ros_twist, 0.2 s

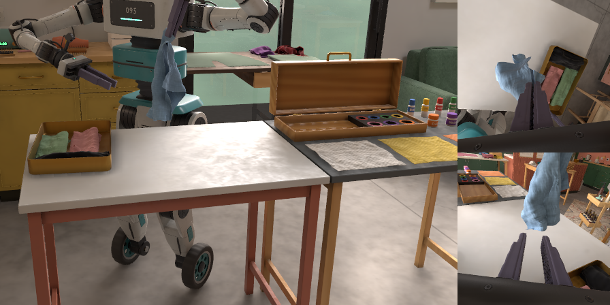R 386 87 206, -16 93 -34, 99 17 0, 27. L 393 339 397, 23 -23 -94, 90 -31 30, 2. Base. Camera 1747 1252 618, -83 -43 -35, -47 88 3

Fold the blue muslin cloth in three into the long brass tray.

right_twist: {linear: {x: 0.000, y: 0.000, z: 0.000}, angular: {x: 0.00, y: 0.00, z: 0.00}}
right_gripper: {position: 0.027}
left_twist: {linear: {x: 0.000, y: 0.000, z: 0.000}, angular: {x: 0.00, y: 0.00, z: 0.00}}
left_gripper: {position: 0.001}
cmd_vel: {linear: {x: 0.000, y: 0.000}, angular: {z: 0.00}}
